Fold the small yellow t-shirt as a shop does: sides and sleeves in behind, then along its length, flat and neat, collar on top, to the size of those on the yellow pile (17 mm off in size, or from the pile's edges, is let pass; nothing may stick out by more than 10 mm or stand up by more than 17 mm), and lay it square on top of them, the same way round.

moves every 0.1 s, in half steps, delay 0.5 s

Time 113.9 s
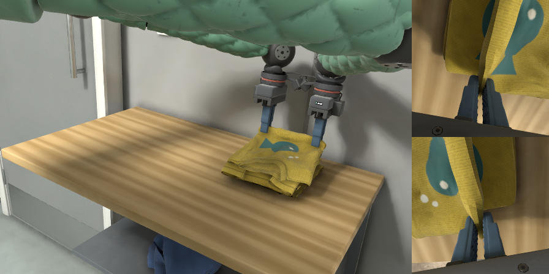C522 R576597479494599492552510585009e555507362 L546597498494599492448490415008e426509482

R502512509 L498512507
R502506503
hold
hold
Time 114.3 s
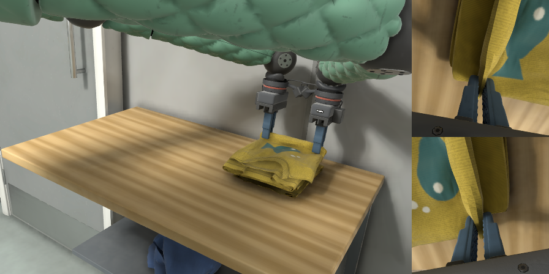C522 R578602481494599492552510585009e553508367 L548602501494599492448489415008e430513477

hold
hold
L492496496
hold
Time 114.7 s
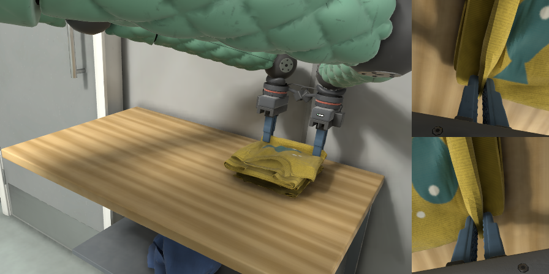C522 R579604482494599492552510585009e552510368 L549604502494599492448490415008e432515474

R497496500
hold
hold
hold
hold
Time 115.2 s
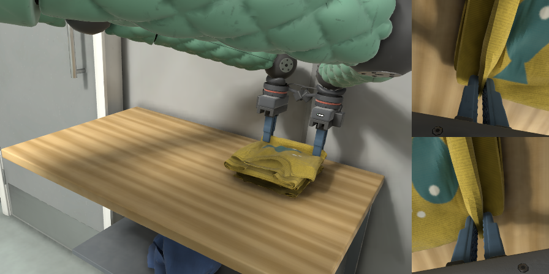C522 R579604483494599492552510585009e552510368 L549604502494599492448490415008e432516473

R500496503502500499500 L494494499502500499500
R504496505505500496500 L497494502505500496500
R506496508506500495500 L498496504506500495500
R506496508505500496500 L496496508506500495500
R505496509505500496500 L498496504505500496500
R505498506505500496500 L498494504505500496500
L496494501
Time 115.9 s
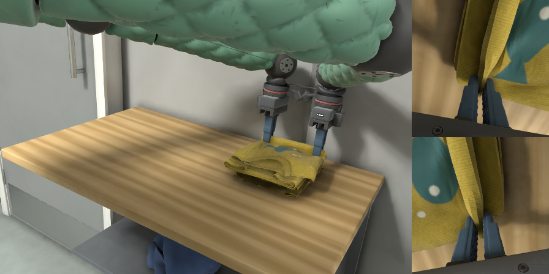C522 R579604483494600492552510585009e552510368 L549604503494600492448490415008e432516473

hold
R497496500500500497500 L490494497502500499500
hold
hold
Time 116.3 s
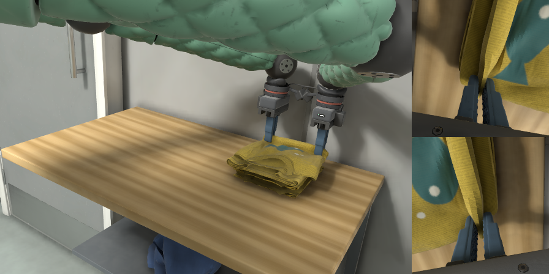C522 R581604485497600496552505585009e552510368 L551604504497600496448495415008e432515473

hold
R500494503502500499536 L493494498502500499537
R501492504503500498500 L496494501505500496500
R501492504505500496500 L496490501
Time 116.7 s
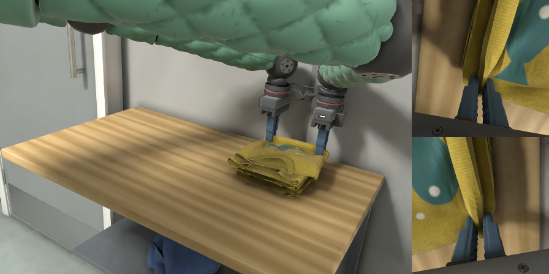C522 R582604485498600497552504585009e552510368 L551604505498600497447496415008e432515473

R500488503 L494486502505500496500
R498480501 L493480498e531504461
R498472497502500499500 L489472499
R500462493 L490456500
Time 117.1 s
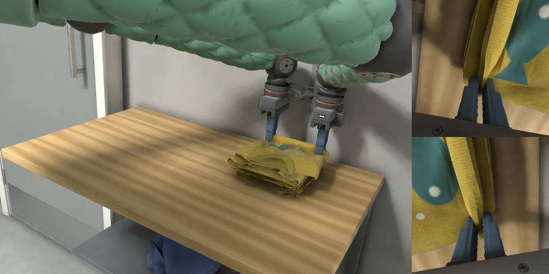C522 R582604486499600498553503585009e552510368 L551604505498600498447497415008e432515474

R500452490 L487452500
R498448491500502500500e498488514 L488450497500502500500
R499452488e499488511 L486452498
R498454484500502500500e500492507 L482454496500502500500
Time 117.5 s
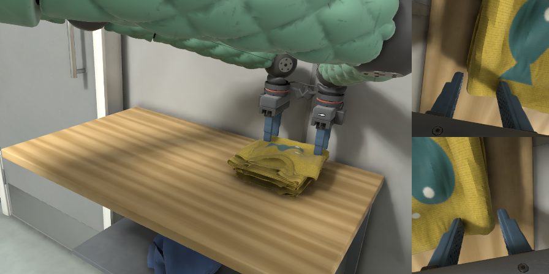C522 R582602486500600499553501585045e553509367 L551602506499600500447500415045e430511477

R497458477500502500500e502496496 L478456491
R494458469500504500500e504494492 L472458486500504500500
R492460463500504500500 L467462480
R490464460500504500500 L463466475499504498500
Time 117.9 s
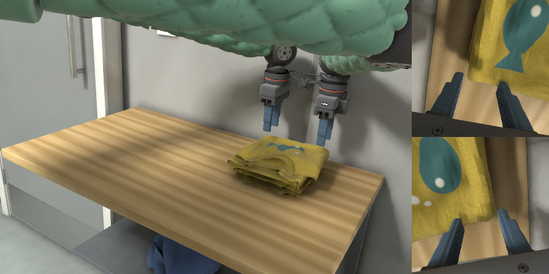C522 R583593485500600500553500585045e555504363 L550593506500600501447500415045e427505482

R487472457 L461472472
R483478458 L464476472
R483484458 L465482471e495494506
R480486457e504500482 L464488467
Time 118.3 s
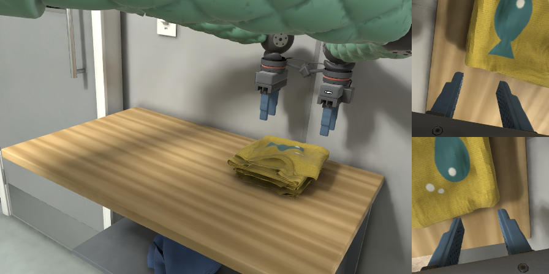C522 R582585480500600500555500583045e557500356 L546585504500600501445501417045e420498490

R479488456 L463488465
R475488454 L462490461
R473492455 L462494464
R482494471 L476494475
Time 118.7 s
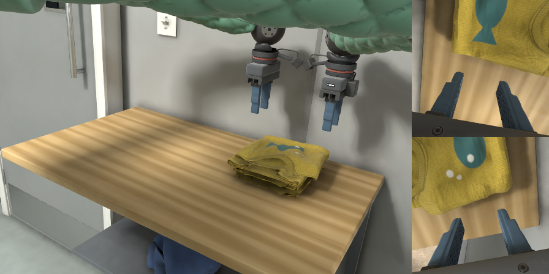C522 R580580471500600500556500583045e559498346 L539580498501600501444501417045e413493497

L488496491
R497498500
hold
hold
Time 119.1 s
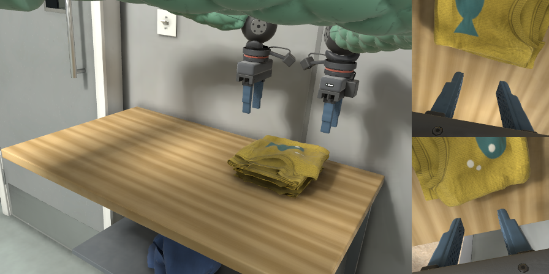C522 R576579462500600500556500583045e560497336 L532579491501600501444501417045e407490502

hold
R498492497 L496494498
L498494497
hold
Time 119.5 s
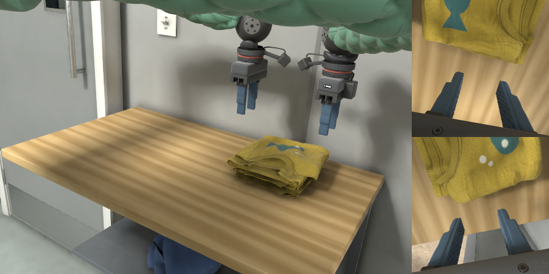C522 R575579460500600500556500583045e560497335 L530578489500600500444500417045e407490502

L497496500
hold
hold
R496496498501516502507 L496496498500486500505
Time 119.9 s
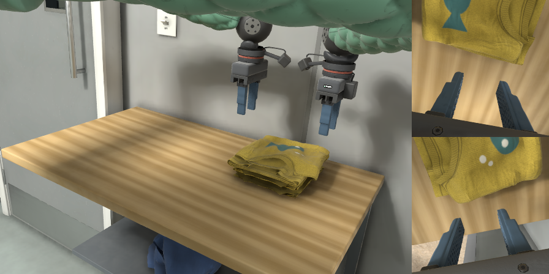C522 R575578459500600500556500583045e560497335 L530578489500600500444500417045e407489502

R496496498502530503500 L496498498499470498500
R496498498502538503500e499508518 L497498500496464498500e511516489
R497498500500538503500 L497500500496464498500
R497498500500536503500 L497498500498462497500
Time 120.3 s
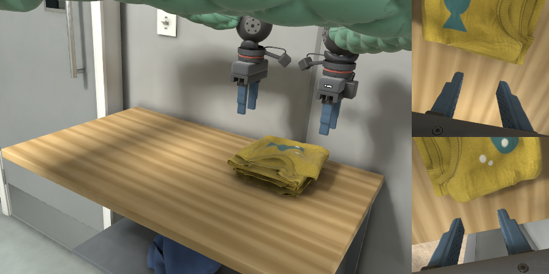C522 R575578459500600500556500583045e560497335 L530578489500600500444500417045e407489502

R497500500501536504500 L497500500498462497500
R497502500502536503500 L497500500498464497500
R497500500501536502500 L496502498497464500500e516516488
R497500500500536503500e497510520 L496502498497464500500
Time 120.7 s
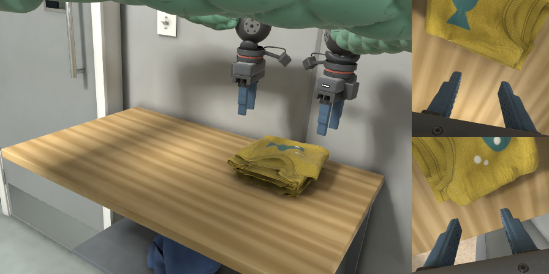C522 R575579459498600501572500569052e560497334 L530578489501600499461499408050e406489503

R496502498501536504500 L497502500498464497500
R497502500501534504500 L497500500498466497500
R496504498500534503500 L496504498496466498500
R496500501500536503500 L499502498496464498500
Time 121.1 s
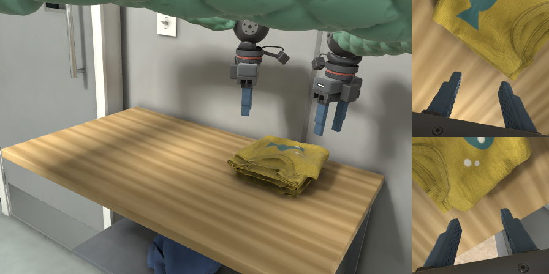C522 R575579459496600503587502549052e560498334 L530579489503600497487498401050e405490503

R496502501498538504500e497510520 L499504498496462498500
R496504501498538504500 L499504498496462498500
R496504501498538504500 L499504498496462498500e519518488
R494504502501538504500e499508521 L500504497496462498500
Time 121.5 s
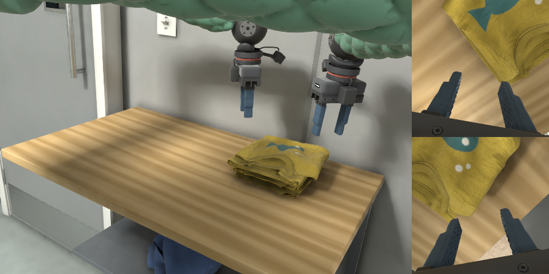C522 R575581459494600504597505525052e560499333 L530580489505600497512496401050e404490504

R494504502499538506500 L502504496494462499500
R492502503498536504500 L503504498494464499500
R492508503498536504500 L503508498494464499500
R494508505500532503500 L505508496494468499500
